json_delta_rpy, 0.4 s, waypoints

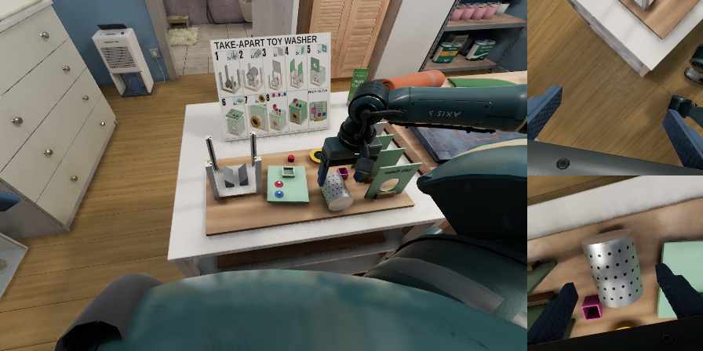R 323 -379 96, 0 0 -100, 34 94 0, 85. L 412 154 338, 26 -25 -93, -96 -20 -22, 110. Base. Head -29 49. Camera 98 -38 523, 57 -32 -75, -48 -88 0

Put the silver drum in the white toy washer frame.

{"right": {"position": {"x": 0.0, "y": -0.4, "z": -46.3}, "rotation": {"roll": 0.2, "pitch": -0.7, "yaw": 0.0}}, "base": {"forward": -0.3, "left": 0.0, "turn_left": 0.0}}
